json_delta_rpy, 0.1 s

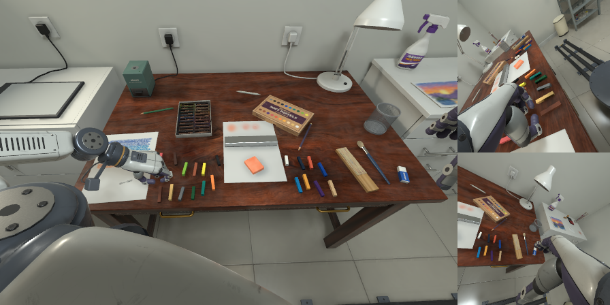R 449 -168 1080, 0 0 -100, 100 0 0, 96, tips 15 -12 123, 21 106 124, 4 106 125, -13 107 122, -28 104 102. L 294 383 775, 4 -6 -100, -62 78 -7, 5, tips 17 -33 106, 18 -62 108, 6 -43 75, -10 -41 66, -22 -39 59. Base. Camera 117 36 1326, 55 30 -78, 47 -88 0

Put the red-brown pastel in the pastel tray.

{"left": {"position": {"x": -5.4, "y": -5.1, "z": -3.1}, "rotation": {"roll": 0.0, "pitch": 0.0, "yaw": -1.0}}}
